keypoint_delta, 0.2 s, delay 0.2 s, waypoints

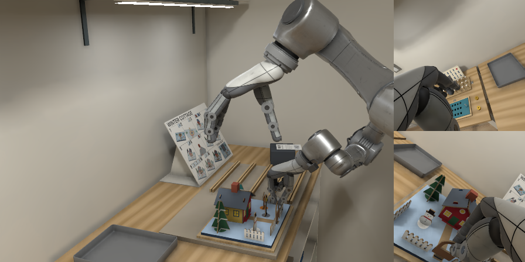R 235 557 1144, -8 100 4, -89 -9 45, 0, tips 17 41 134, 18 56 136, 7 47 72, -11 45 64. L 85 217 739, 0 100 0, 99 0 -13, 104, tips 9 10 133, 25 -112 135, 6 -113 135, -11 -113 131. Base. Camera 1465, -1 27 96, 100 3 0

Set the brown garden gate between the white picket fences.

R499503500501500499501500499t500506498i501494498m500500500r500500500 L500500500501500500501499501 B500500500
